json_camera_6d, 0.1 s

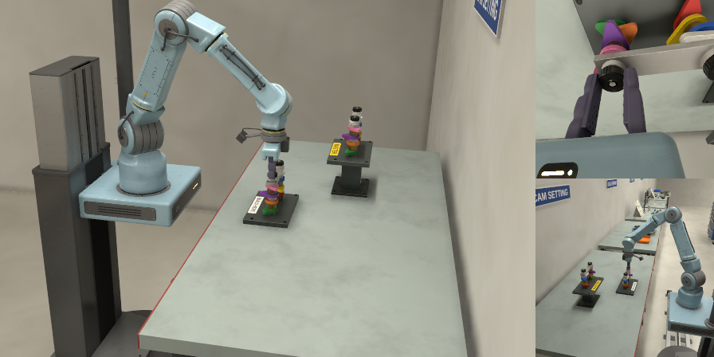R 14 -23 1795, -2 93 36, 13 -36 92, 24. Base. Camera 783, 2 -93 -37
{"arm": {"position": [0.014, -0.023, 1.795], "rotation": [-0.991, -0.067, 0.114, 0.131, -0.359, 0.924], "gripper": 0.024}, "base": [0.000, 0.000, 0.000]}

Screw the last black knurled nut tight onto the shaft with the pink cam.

{"arm": {"position": [0.020, -0.021, 1.793], "rotation": [-0.814, -0.228, 0.534, 0.581, -0.289, 0.761], "gripper": 0.015}, "base": [0.000, 0.000, 0.000]}
